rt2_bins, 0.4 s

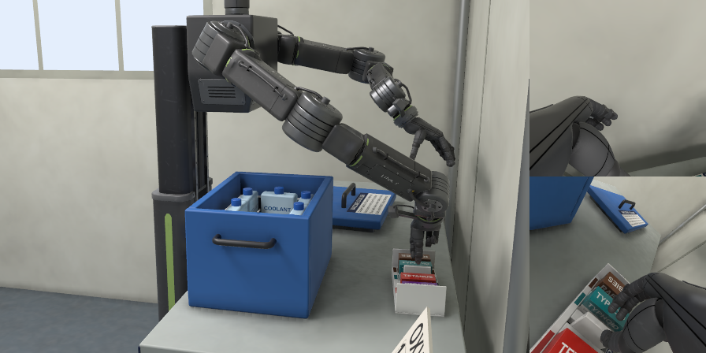R 529 -177 93, 0 0 -100, -8 100 0, 20, tips 13 23 104, 20 56 105, 5 56 105, -8 34 55, -18 32 50. L 552 -19 282, 10 -34 -93, -96 -28 0, 81, tips 13 11 103, 18 -90 104, 3 -90 105, -10 -90 102, -24 -88 86. Base. Camera 502 -1490 580, -24 94 -23, 97 24 0

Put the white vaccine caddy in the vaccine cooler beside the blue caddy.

0 128 128 113 128 128 128 205 128 128 128 127 128 128 128 128 128 128 128 128 128 128 128 128 128 128 128 128 128 0 128 128 128 128 128 128 128 128 128 128 128 128 128 128 128 128 128 128
